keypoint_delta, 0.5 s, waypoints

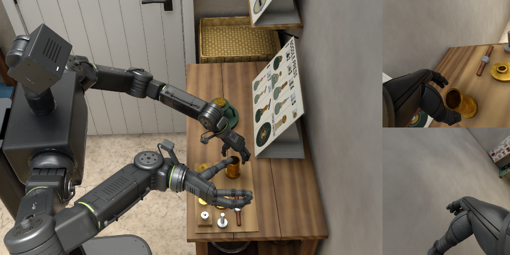R 69 847 577, 94 4 35, 35 -2 -94, 81, tips 13 -10 103, 18 89 104, 3 90 105, -11 90 102, -24 88 86. L 103 1367 1019, 0 100 0, -91 0 40, 62, tips 13 -2 104, 20 -77 105, 5 -78 105, -8 -34 55, -18 -33 50. Base. Camera 1473, -3 76 65, 100 4 0

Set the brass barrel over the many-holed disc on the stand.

R500500500500500500500500500 L499520500505501497497500501t500500500i500501500m500501500r500500501l501500500 B500500500
